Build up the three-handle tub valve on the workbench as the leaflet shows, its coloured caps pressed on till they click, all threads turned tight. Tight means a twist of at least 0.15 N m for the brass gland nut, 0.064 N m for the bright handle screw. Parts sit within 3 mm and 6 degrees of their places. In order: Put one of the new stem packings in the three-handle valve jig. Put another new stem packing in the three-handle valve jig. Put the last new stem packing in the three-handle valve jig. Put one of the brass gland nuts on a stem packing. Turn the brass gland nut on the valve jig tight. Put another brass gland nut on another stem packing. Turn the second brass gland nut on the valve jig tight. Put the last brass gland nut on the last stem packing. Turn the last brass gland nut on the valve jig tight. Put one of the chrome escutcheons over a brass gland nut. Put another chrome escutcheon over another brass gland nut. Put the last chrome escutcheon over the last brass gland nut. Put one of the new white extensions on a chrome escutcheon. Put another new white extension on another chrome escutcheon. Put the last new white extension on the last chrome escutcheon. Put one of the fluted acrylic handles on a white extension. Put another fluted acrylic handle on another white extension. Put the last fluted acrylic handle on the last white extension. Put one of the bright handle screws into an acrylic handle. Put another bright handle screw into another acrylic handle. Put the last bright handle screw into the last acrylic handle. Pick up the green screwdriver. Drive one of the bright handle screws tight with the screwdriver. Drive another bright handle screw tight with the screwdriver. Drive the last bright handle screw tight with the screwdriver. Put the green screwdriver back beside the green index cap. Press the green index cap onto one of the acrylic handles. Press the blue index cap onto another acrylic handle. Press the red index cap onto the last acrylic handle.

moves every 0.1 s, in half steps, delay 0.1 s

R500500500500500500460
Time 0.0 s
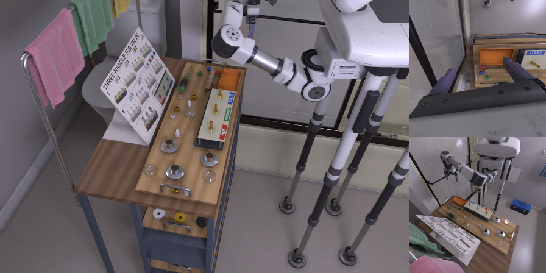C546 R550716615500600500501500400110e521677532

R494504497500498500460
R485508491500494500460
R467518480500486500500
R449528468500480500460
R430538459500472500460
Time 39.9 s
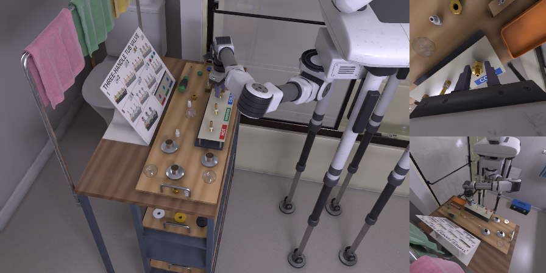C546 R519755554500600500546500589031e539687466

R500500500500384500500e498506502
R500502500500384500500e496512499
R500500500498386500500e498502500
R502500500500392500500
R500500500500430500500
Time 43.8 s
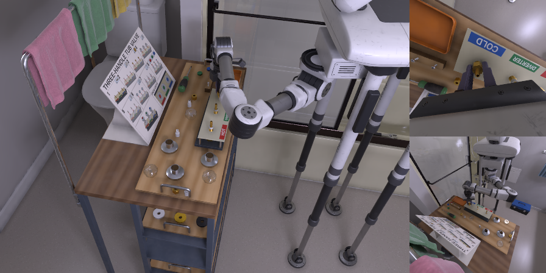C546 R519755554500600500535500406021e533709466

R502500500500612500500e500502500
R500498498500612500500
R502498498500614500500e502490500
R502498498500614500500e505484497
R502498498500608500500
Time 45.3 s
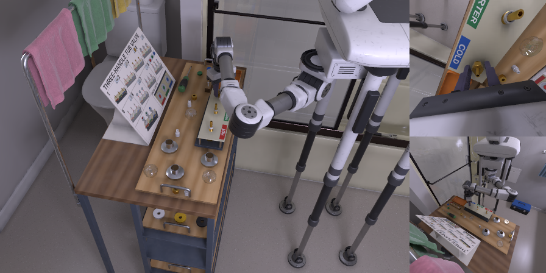C546 R519755554500600500420500441031e534707466

R500500500500384498500
R500500500500384500500
R500500500500384500500
R500500500500386500500
R500500500500384500500
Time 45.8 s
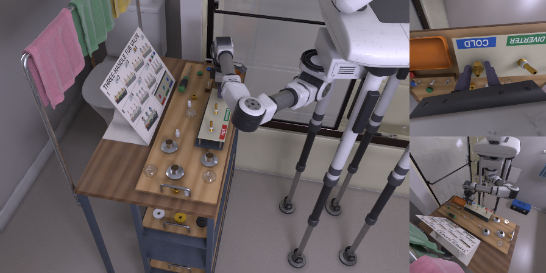C546 R519755554500600500507500400031e535700465

R500500500500384500500
R500500500500384500500
R500500500500386500500
R502498502500386500500
R500498500500386500500
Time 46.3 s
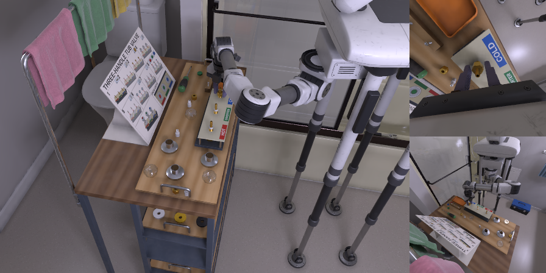C546 R519755554500600500588500453031e537691466

R500500500500384500500e502492500
R500500500502384500500
R500500500502384500500e502498500
R500500500500384500500e498506500
R500500500500386500500
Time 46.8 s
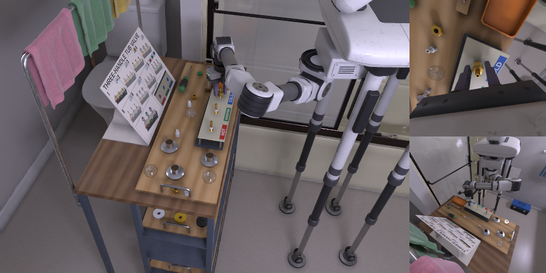C546 R519755554500600500587500549031e539686467

R500500500500386500500e500500500
R500500500500384500500e500500500
R500500500500384500500e500500500
R500500500500384498500e498506500
R500500500500384498500
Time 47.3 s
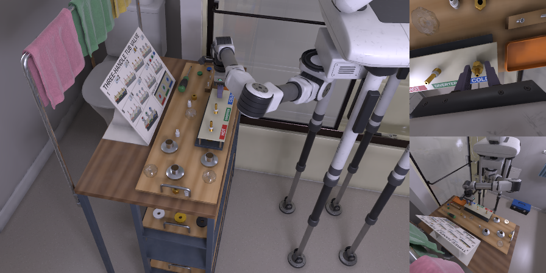C546 R519755554500600500505500600031e539687467

R500500500500384500500e500500500
R500500500498392500500e498504498
R500500500500430500500
hold
hold
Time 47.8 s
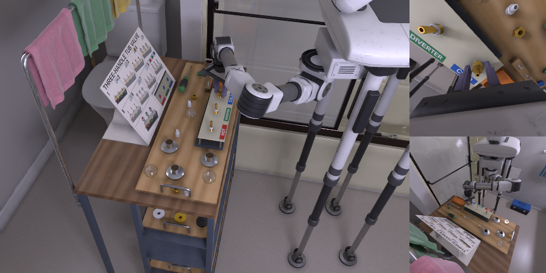C546 R519755554501600500425500566031e539687466

R500500500500500500494
hold
hold
hold
hold
R500500500500500500494
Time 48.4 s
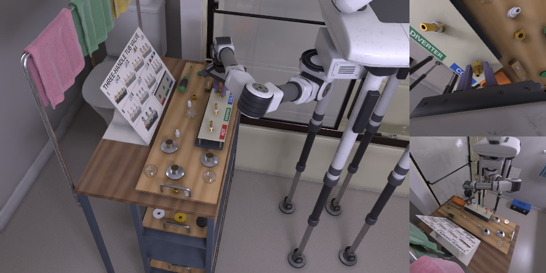C546 R519755554500600500424500565025e539687466

hold
R500500500500500500494
hold
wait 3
R500500500500544500500
R500500500500588500500e488536498
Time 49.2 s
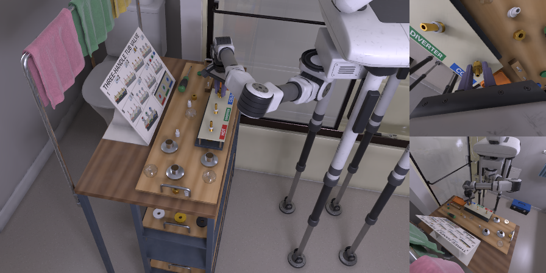C546 R519755554500600500424500565021e539687466

R500500500500612500500
R500500500500612500500
R500500500500612500500
R500500500500612500500
R500500500500614500500
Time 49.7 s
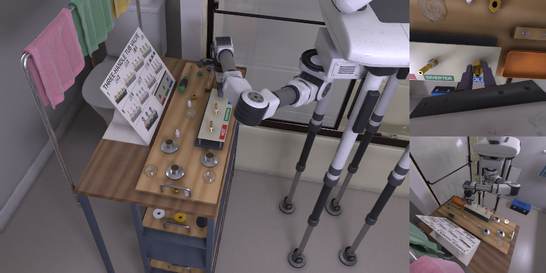C546 R519755554501600500501500600021e536695466

R500500500502614500500e492540499
R500500500502614500500
R500500500500614500500
R500500500500612500500
R500500500502612500500
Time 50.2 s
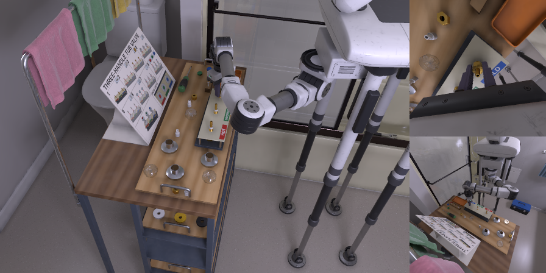C546 R519755554500600500584500554021e534704466

R500500500502614500500
R500500500500614500500
R500500500500614500500e500498500
R500500500500612500500
R500500500500612500500
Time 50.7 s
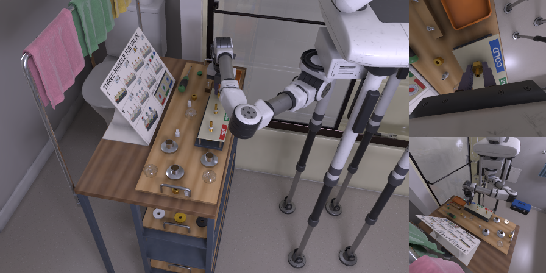C546 R519755554500600500591500460021e533708466

R500500500500614500500
R500500500500614500500e502486498
R500500500500614500500
R500500500500614500500
R500500500500614500500e498516498
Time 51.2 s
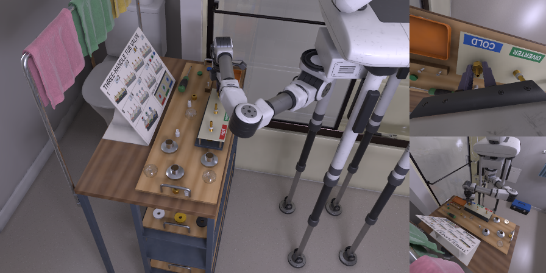C546 R519755554500600500517500401021e533708466

R500498500502612500500e504486499
R500498500500612500500e505480495
R500498500500614500500
R500498498500608500500
R500498498500580500500
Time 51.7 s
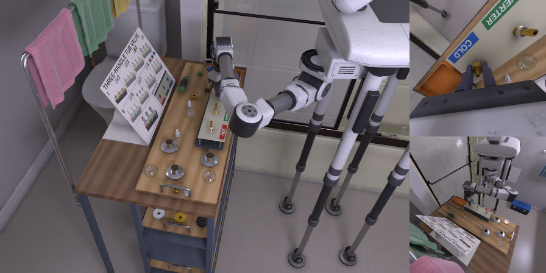C546 R519755554500600500427500432021e533708466

R500498498500548500510
R500498500500522500500
hold
hold
R500500498500492500500
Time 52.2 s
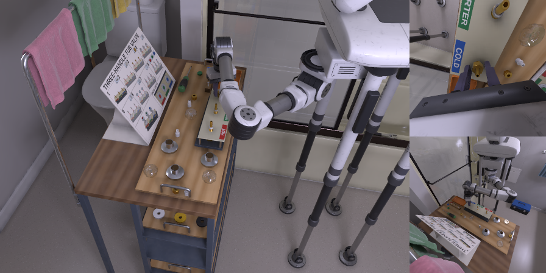C546 R519755554500600500406500467031e533710466

R500500500500456500500
R500500500500414500500
R500500500500390500500
R500500500500384500500
R500500500500384500500
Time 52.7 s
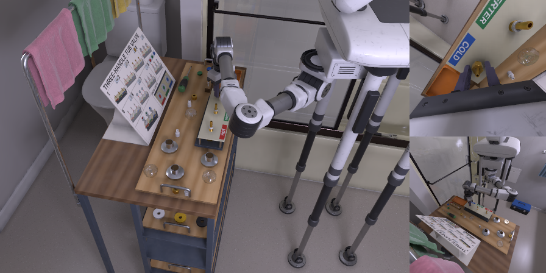C546 R519755554500600500433500426031e534707466

R500500500500384500500
R500500500500386500500
R500500500500386500500
R500500500500384500500
R500500500500384500500
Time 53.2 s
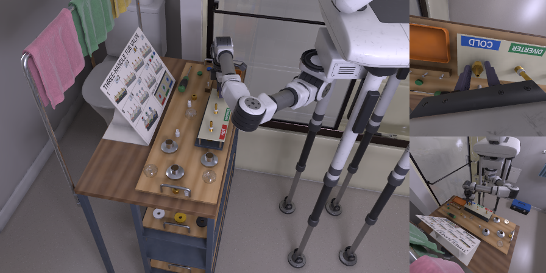C546 R519755554500600499526499403031e535699466

R500500500502384500500
R500500500502386500500
R502500500500386500500
R502500502500384500500
R500500502500384500500
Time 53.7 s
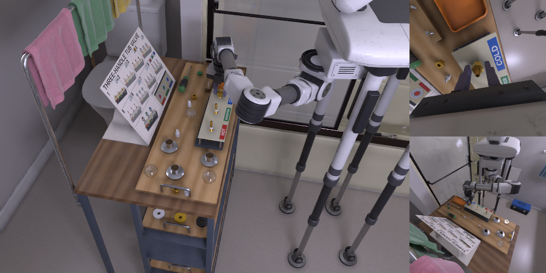C546 R519755553500600500596500471031e538690466

R500500500500384498500e504488501
R500498500500386500500e498504498
R500500500500386500500e500502498
R500500500500384500500e498506498
R500500500500384500500
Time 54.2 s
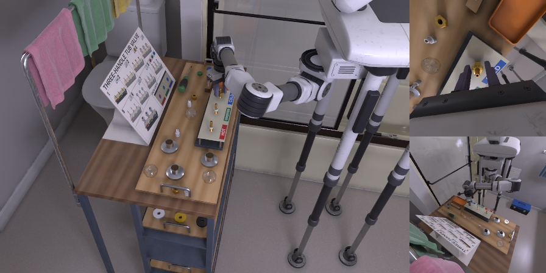C546 R519755554500600500576500565031e539686467

R500500500500384500500e500500500
R500500498500384500500e500504502
R500500500500384500500e500504500
R498500500500386500500e498506500
R500500500500386500500
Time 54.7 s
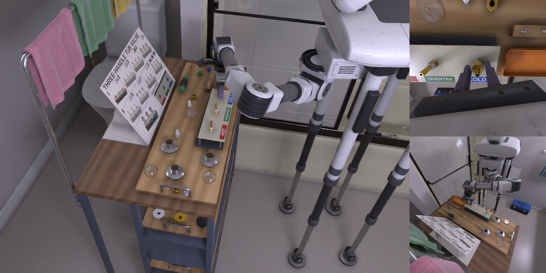C546 R519755554500600500485500599031e539687466

R500500500500392500500e502492502
R500500500500428500500e500500502
R500500500500470500500
hold
R500500500500500500494
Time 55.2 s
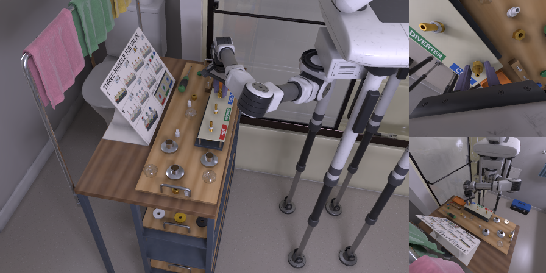C546 R519755554500600500424500565031e539686466

hold
R500500500
hold
R500500500500502500494
R500500500500502500494
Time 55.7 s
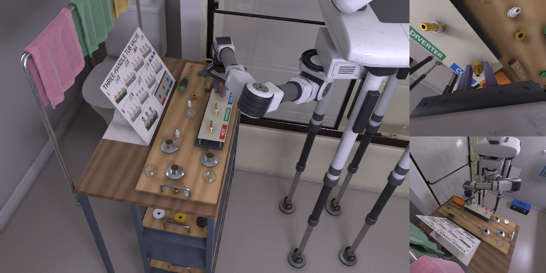C546 R519755554500600500424500565023e539686466

R500500500500500500494
hold
hold
R500500500500500500494
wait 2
R500500500500544500500
R500500500500588500500
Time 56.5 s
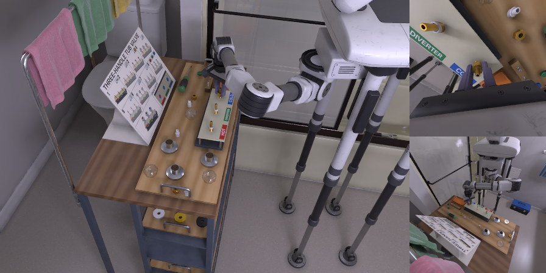C546 R519755554500600500425500566021e539686466

R500500500500612500500
R500500500500612500500e489540494
R500500500500612500500
R500500500500612500500
R500500500500614500500
